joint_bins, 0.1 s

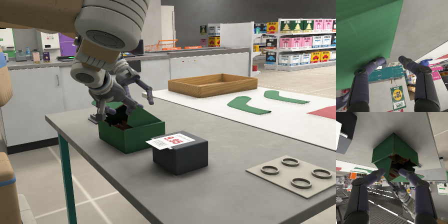R joints 79 53 -108 134 -17 -40 1, 385 -124 146, 54 55 -64, -71 71 1, 30, tips 0 -23 146, 0 24 147. L joints 90 13 -114 68 -25 14 -15, 536 2 125, 24 -62 -74, 97 21 14, 30, tips 0 23 146, 0 -24 146. Torso joints 527. Base. Camera 27 -927 358, 53 81 -24, 83 -55 -3

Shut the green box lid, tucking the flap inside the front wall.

146 103 127 129 101 124 175 61 128 128 128 128 128 128 128 128 128 128 128 128 128 65 128 128 128 128 128 128 127 128 128 128
